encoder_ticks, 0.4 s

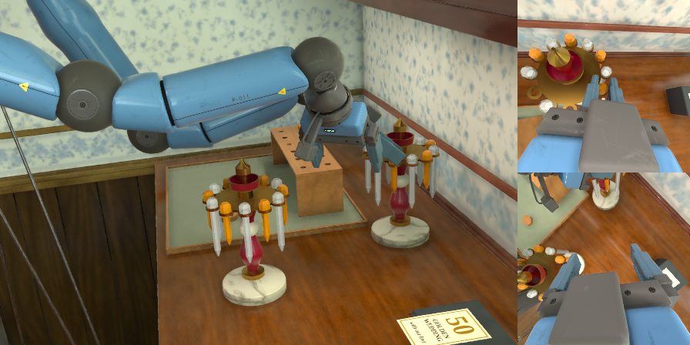R joints -30 56 42 28 -80 -58, 640 227 276, 2 54 -84, 100 -4 0, 94. L joints 20 21 87 0 -61 0, 683 436 213, 69 25 -67, 34 -94 -1, 20. Torso joints 781. Base. Camera 897 -709 637, -38 85 -36, 92 38 -8
1706,2689,2525,2363,1132,1387,94,2277,2286,3042,2049,1359,2043,20,781,0,0,2048

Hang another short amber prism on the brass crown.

1706,2688,2527,2363,1131,1388,94,2277,2279,3059,2048,1349,2043,35,781,0,0,2048
